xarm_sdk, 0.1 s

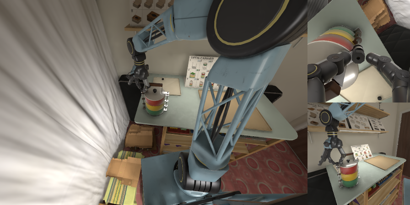R 586 171 226, 0 0 -100, 82 57 0, 27, tips 0 -27 175, 30 107 171, 0 24 178, -30 113 166. Base. Camera 18 189 696, 66 -12 -74, -18 -98 0
arm.set_servo_cartesian([586.3, 170.9, 225.7, 179.8, 0.2, 124.8])
arm.set_gripper_position(151)
arm.move_thumb(0.0, -26.6, 175.2)
arm.move_index(30.3, 107.2, 170.7)
arm.move_middle(0.0, 23.9, 177.8)
arm.move_ring(-30.3, 113.4, 166.3)
base.move(0.0, 0.0, 0.0)

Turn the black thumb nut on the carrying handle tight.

arm.set_servo_cartesian([586.5, 170.5, 225.8, 179.9, 0.2, 124.7])
arm.set_gripper_position(155)
arm.move_thumb(0.0, -26.6, 175.1)
arm.move_index(30.3, 119.2, 161.7)
arm.move_middle(0.0, 24.9, 177.8)
arm.move_ring(-30.3, 122.4, 158.3)
base.move(0.1, 0.0, 0.0)
